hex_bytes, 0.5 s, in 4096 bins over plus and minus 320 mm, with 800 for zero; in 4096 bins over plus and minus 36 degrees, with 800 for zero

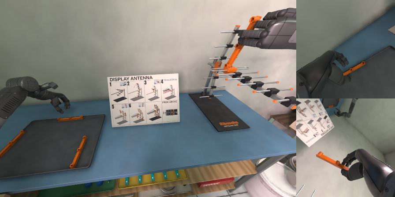R 302 37 372, -8 0 100, -100 -1 -8, 8, tips 15 36 124, 24 59 125, 6 59 125, -10 42 56, -22 41 52. L -511 413 481, 12 98 -14, 10 -15 -98, 34, tips 15 -22 124, 24 -71 125, 7 -71 126, -10 -41 66, -22 -39 60. Base. Head 9 29. Camera 516, -1 58 81, 100 2 0

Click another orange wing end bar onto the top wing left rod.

7FF7FF7FE800800800FFF8008008008008008008008008008008008008008008007D37BE8DB80A7A77FFA56800800800800800800800800800800800800800800800800800800800800
